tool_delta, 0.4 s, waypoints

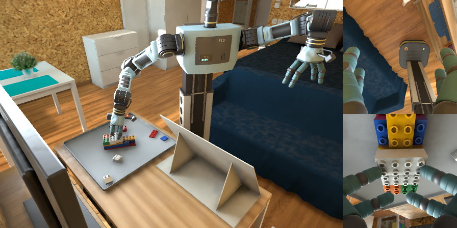R -306 669 894, -29 95 -9, 23 -2 -97, 47, tips 19 -30 114, 19 33 116, -19 16 107, -19 -16 107. L 513 341 798, 0 100 0, -97 0 -23, 112, tips 19 66 131, 19 -66 131, -19 -66 131, -19 66 131. Base. Camera 733, -1 52 85, 100 2 0

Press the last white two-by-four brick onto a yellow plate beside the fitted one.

R504499512501501499485t500509496i500483491m500502501r500498501 L500499500 B500500501
